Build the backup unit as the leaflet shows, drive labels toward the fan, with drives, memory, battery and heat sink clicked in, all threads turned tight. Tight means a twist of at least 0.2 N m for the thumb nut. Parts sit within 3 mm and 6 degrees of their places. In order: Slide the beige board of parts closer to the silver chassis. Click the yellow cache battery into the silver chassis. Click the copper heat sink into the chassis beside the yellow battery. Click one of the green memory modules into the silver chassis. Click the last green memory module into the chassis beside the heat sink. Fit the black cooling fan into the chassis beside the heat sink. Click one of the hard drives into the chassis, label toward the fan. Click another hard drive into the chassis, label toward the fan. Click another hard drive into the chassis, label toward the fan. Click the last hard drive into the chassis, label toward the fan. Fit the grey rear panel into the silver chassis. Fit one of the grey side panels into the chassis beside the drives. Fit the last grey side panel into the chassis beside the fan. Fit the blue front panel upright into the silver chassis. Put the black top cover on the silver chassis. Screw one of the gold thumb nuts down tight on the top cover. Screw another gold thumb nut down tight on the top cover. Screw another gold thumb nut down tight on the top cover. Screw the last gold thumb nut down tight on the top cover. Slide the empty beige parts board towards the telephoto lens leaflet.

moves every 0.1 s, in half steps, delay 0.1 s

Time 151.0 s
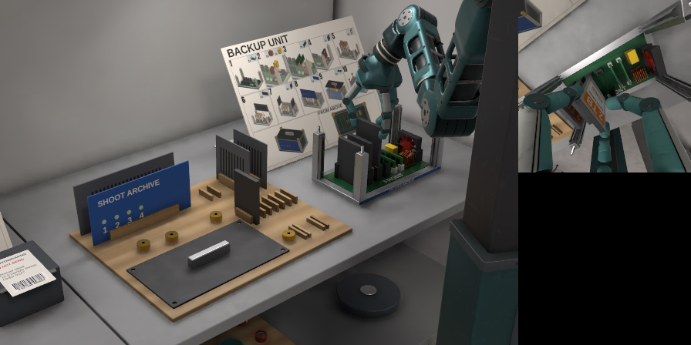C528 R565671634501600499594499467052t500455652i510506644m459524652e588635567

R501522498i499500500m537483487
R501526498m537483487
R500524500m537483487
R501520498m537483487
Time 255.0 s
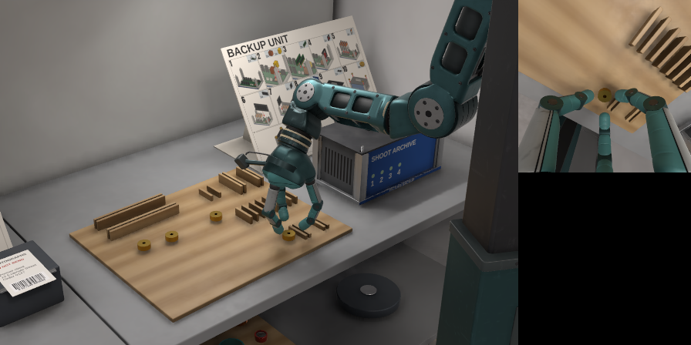C528 R516691564501600500568499574038t500472653i524514653m476514653e577619536

R500502500
R500516500
R500528500499500502500t500503500i497498500m503498500
R500532500t500503499i495497498m504498499
R502528501t500507498i491495496m508495497
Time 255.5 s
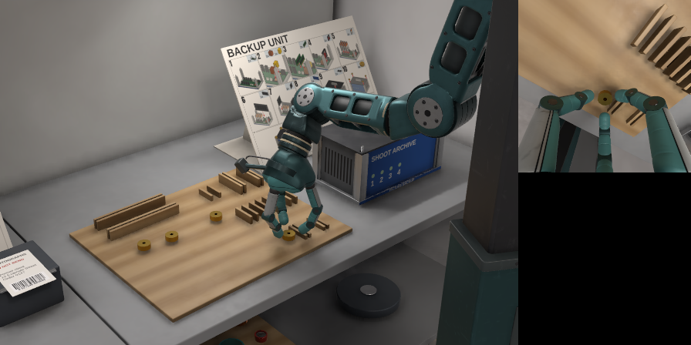C528 R516694564500600500568500574037t500473653i523513653m477514653e577619536

R502516501t500501499i498499499m501499499
Rt500504499i495497498m505497498
Rt500506498i492495497m508495497
Rt500506498i493496497m508496497
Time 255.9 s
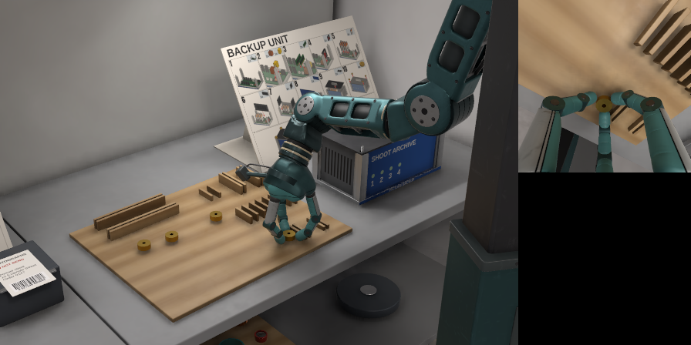C528 R516698564500600500568500574026t500477651i517510651m481511651e576619537

Rt500507497i491495496m509495496
hold
hold
R498488499
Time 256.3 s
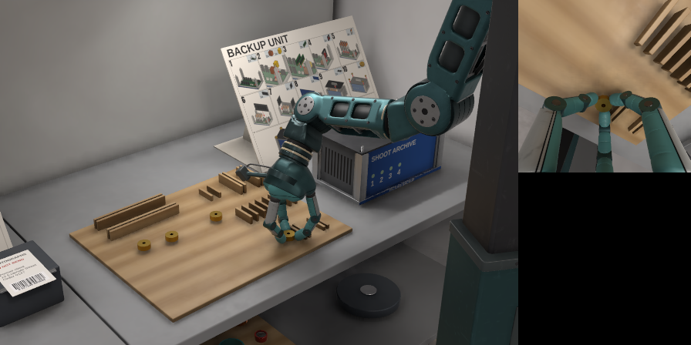C528 R516698564500600500568500574021t500480651i515509650m484509650e576619537

R498476499
R500472500
R502476501
R502486501
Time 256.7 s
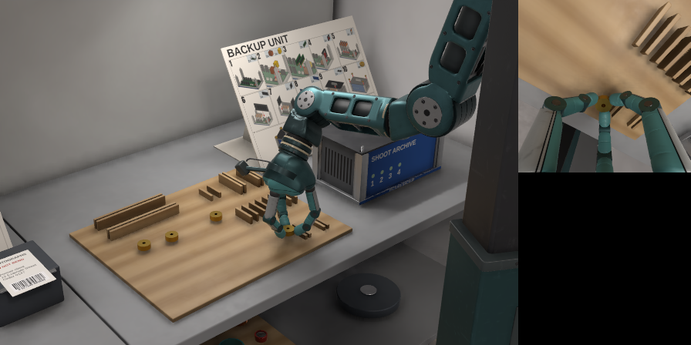C528 R516694564500600500568501574021t500480650i515509650m484509650e577619536

R500494500
hold
hold
R501486506
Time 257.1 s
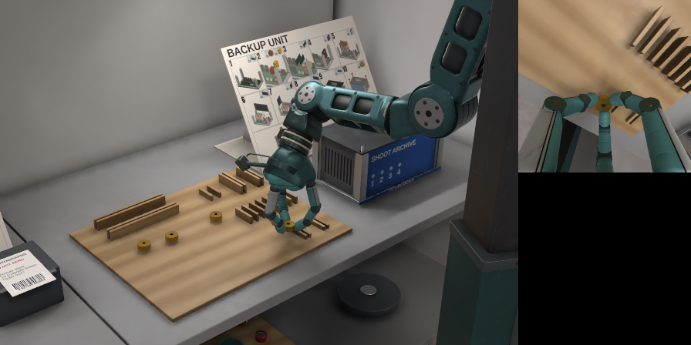C528 R516692564500600500568500574021t500480650i515509650m484509650e577619536

R504472515
R511456537
R519446557
R524438575
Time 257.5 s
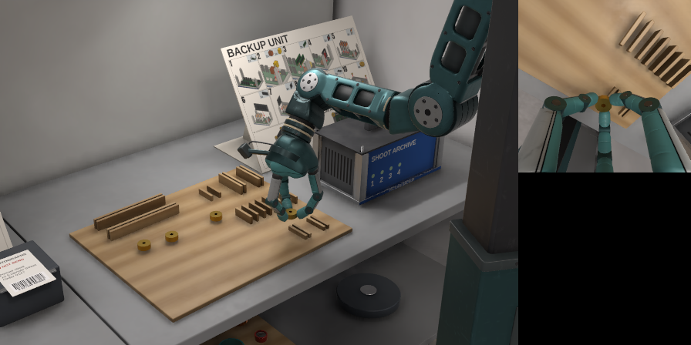C528 R518686569499600500568501574021t500480650i515509650m484509650e577619537

R527436584
R530438591501502498500
R530440594
R532444595
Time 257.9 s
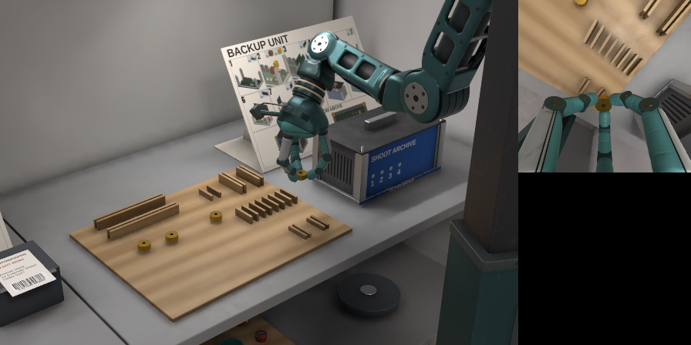C528 R523673586499600500568501573021t500480650i515509650m484509650e575617545

R531444596
R530448598501502498500
R527452599503504499500
R526458596503506502500
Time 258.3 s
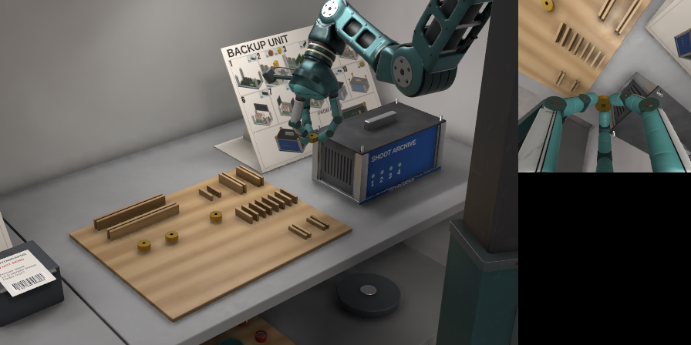C528 R529662606500600500569500573021t500480650i515509650m484509650e573611559

R522464591503504502500
R523472579
R522482564501500498500
R519496540499498497500
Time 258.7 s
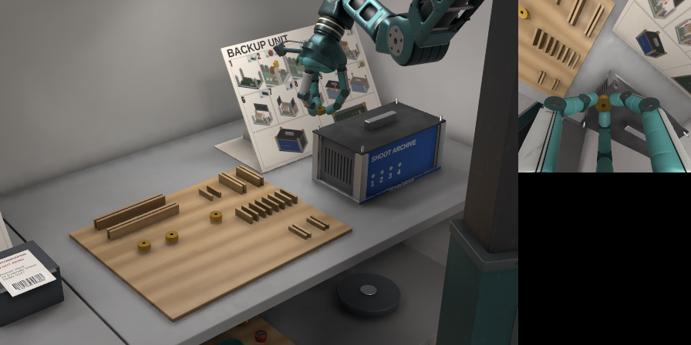C528 R534656624498600502570500571021t500480650i515509650m484509650e572603573

R515504520498498496500
R508506506
hold
hold
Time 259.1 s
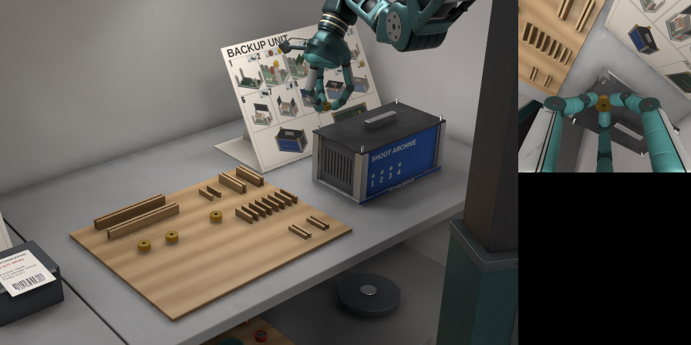C528 R537656628500600500570500572021t500480650i515509650m484509650e572598578

hold
hold
R500510500e501508503
R500524500e501524503
R500536500e501536503
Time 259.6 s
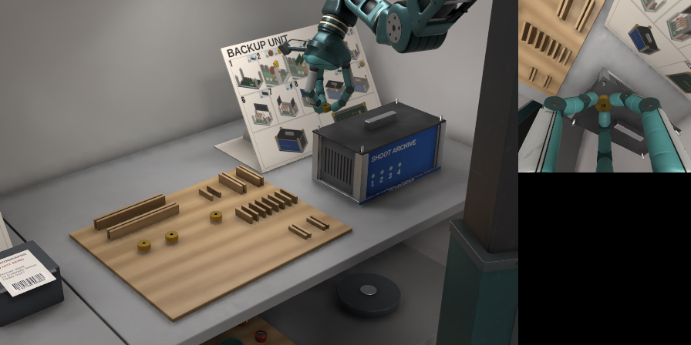C528 R537659628500600501570499572021t500480650i515509650m484509650e572600578

R500532500e501536503
R500518500e501522503
R500506500
hold
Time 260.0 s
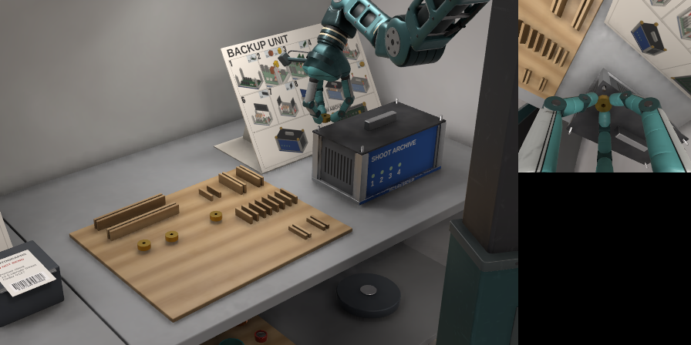C528 R537663628500600501570499572021t500480650i515509650m484509650e572605578

hold
hold
R491506503
R482510505499500502500
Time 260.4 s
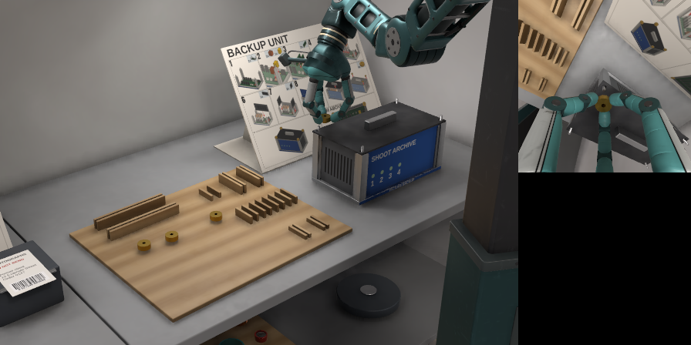C528 R536664628500600501570499572021t500480650i515509650m484509650e572605578

R483512503
R491512503
R496514502
R499514502
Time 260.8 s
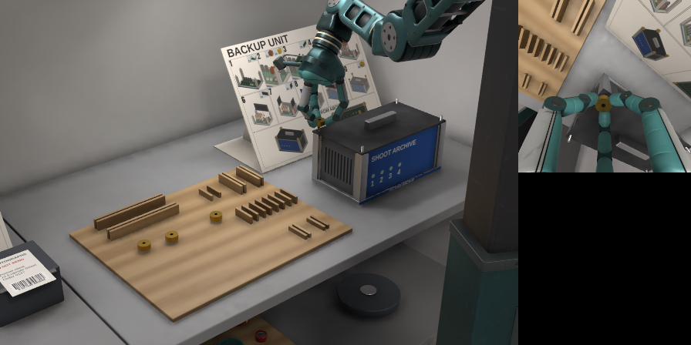C528 R534666628500600500570500572021t500480650i515509650m484509650e570603580

R501510498
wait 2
R500500500
hold
Rt500508497i489493494m511493494
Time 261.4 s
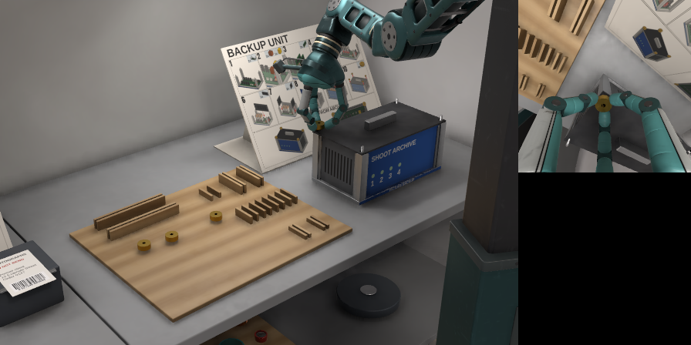C528 R534668628500600500570500572021t500480650i515509650m484509650e570603580

R498502499t500511495i485491491m515491491
R498502496500506500500t500512495i485491491m516490491
R499502497500546500500i485491491
R499500497500588500500i484490491m516490491
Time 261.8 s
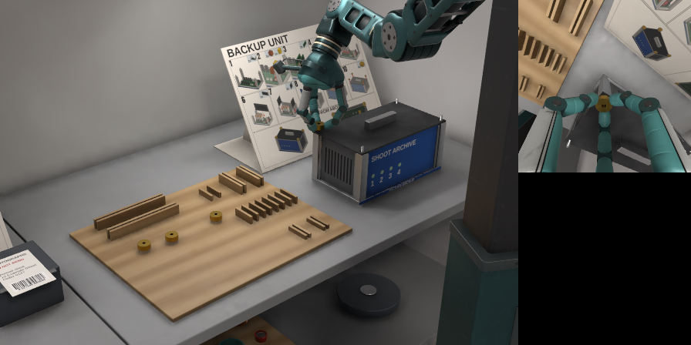C528 R534668629500600500573500569020t500481650i515508650m484509650e570603580

R499500497500614500500
R499500497500620500500
R498500496500620500500
R497500498500620500500t500509496i488493493m512493493
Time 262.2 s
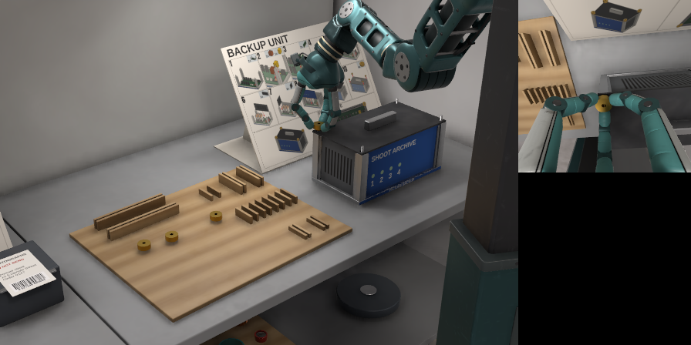C528 R534668628500600500600500498020t500481650i515508650m484509650e575613568

R498500499502620501500t500503499i496497498m504497498
R497500498502604501500t500499500i501500500m499500500
R497500498502526501500
R497502501501440498500
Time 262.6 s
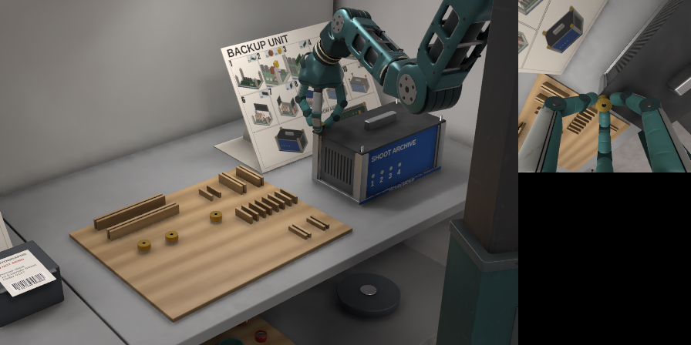C528 R534668628499600499575500434023t500479651i517510651m484510650e576619558

R499502502501392498500
R501500503502382501500
R499498502499382502500
R499498502499380502500t500496502i502501501m496502502
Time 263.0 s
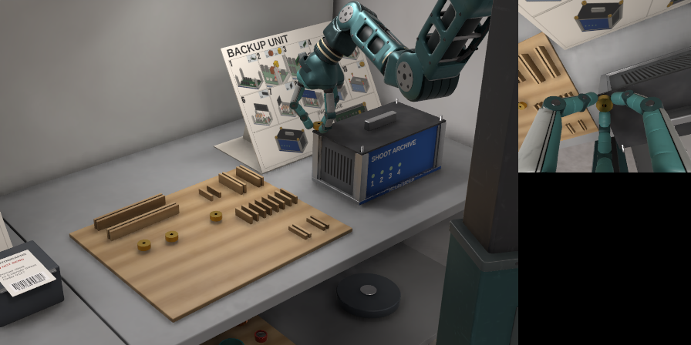C528 R534668628500600500600500496024t500479651i517510651m483510650e576616564

R499498502500380500500t500502500i495497498m504498499
R499500502499396502500t500509496i487492493m512493494
R497500501499474502500t500516493i480489489m519489489
R498500499500560500500t500513494
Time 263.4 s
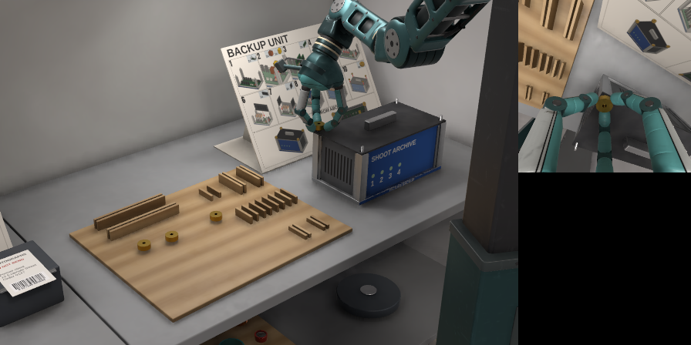C528 R534668628500600500579501562021t500481650i516509650m484509650e571605578

R499498497501610498500
R499498497500620500500i484491491
R498498499500620500500i483490490
R498498499502620501500t500509496i487492493m512493493
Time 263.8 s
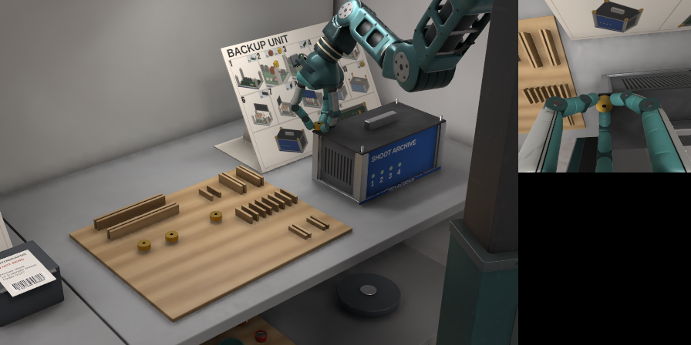C528 R534668628501600499599499488020t500481650i516509650m485509650e575615565

R498498499502622501500t500503499i495497498m504497498
R498498499503606502500t500499500i501500500m499500500
R498498499503528499500
R500500500503442499500
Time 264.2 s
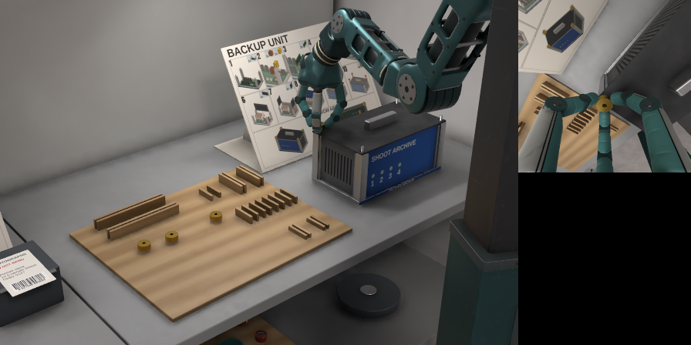C528 R534668628499600499573500431023t500480651i517510651m483510651e575619558

R501500503500394500500
R501500503500382500500i498499499
R501500503500380500500t500502499
R499500502501380503500t500499501i499499500m499500501
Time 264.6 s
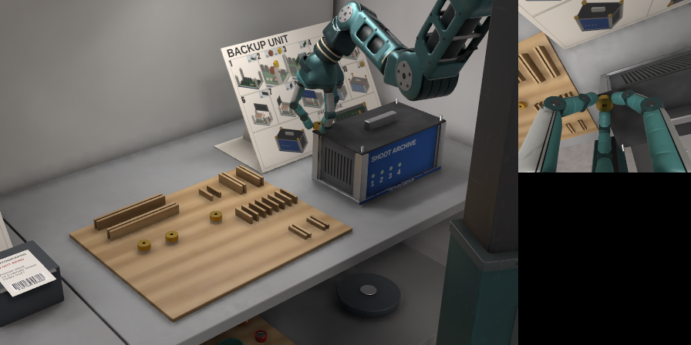C528 R534668628501600500600499507024t500479651i518510651m483510650e575614568

R499498502499382502500t500505498i491495496m507496497
R499498502499398502500t500512496i484491492m516491492
R497498501500474500500t500514494i482489490m518490490
R498498499500560500500t500512494
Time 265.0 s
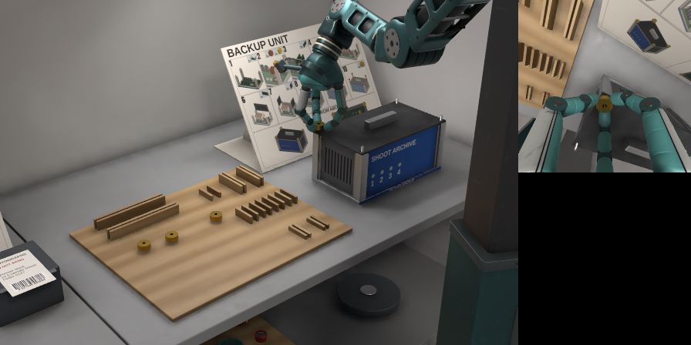C528 R534668628500600500579500562020t500482651i515509650m484509650e571605578

R500498500500610500500
R500498500500620500500
R498498499502620501500
R498498499502620501500t500509496i487493493m512493493
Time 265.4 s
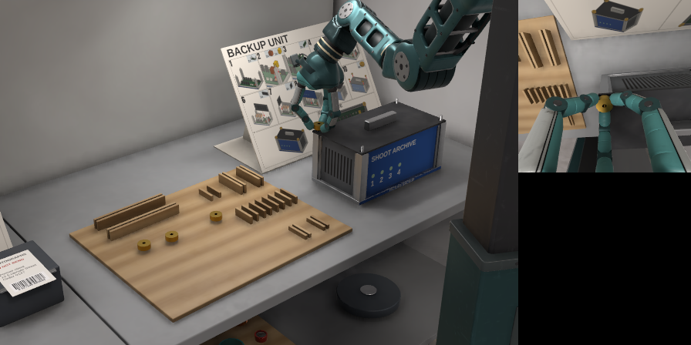C528 R534668628500600499600500498020t500481650i516509651m485509650e575613569

R500498500502620501500t500503499i495497498m504497498
R498498499503604499500t500499500i501500500m499500500
R498498499503526499500
R500500500501442498500
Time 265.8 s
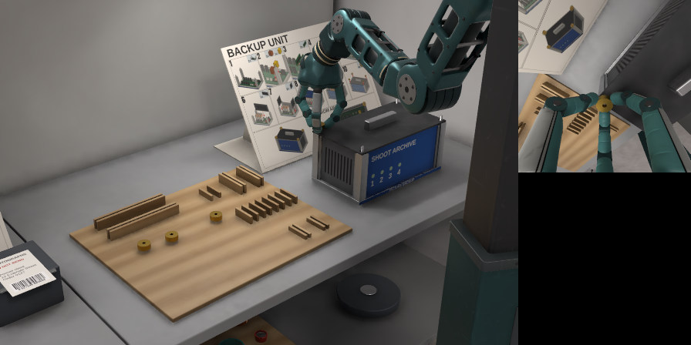C528 R533668628500600500572500431023t500480651i517510651m484510651e575619558

R502500501500392500500
R501500503500380500500
R499500502499380502500i498499499
R499500502499382502500t500497502i501501501m498501502
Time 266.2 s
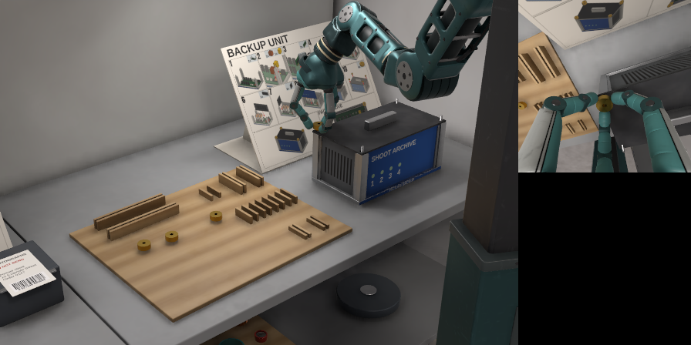C528 R534668628501600500600499507024t500480651i518510651m483510651e575614568

R500498500499382502500t500503499i493496497m506496498
R500498500499396502500t500510496i485492493m514492493
R499498502500474500500t500516493i480489489m519489489
R499500502500560500500t500513494
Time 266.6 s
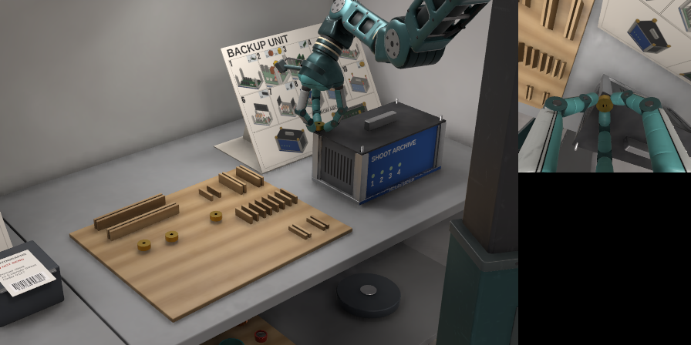C528 R534668628500600500576501565021t500481651i516509651m484509651e571605577

R498498499500610500500
R498498499500620500500
R498500499500620500500
R500500500503620499500t500509496i486492493m513492493
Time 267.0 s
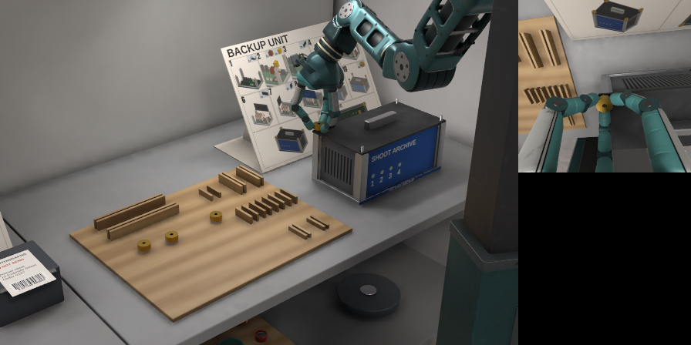C528 R534668628500600499600500498020t500481651i516509651m485509651e575613569

R500498500503618499500t500503499i495497498m505497498
R498498499503612499500t500499500i501500500m499500500
R497498501502574501500t500499500i501501500
hold
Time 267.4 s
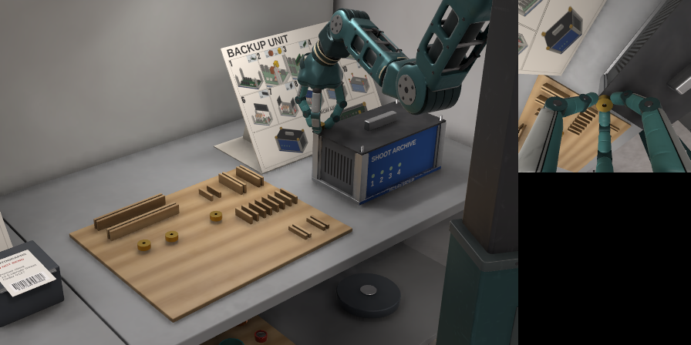C528 R533668628500600500569500427023t500480651i517510652m483510651e575619558

hold
Rt500501500
R501500498500492500500
R501500498500454500500i498499499
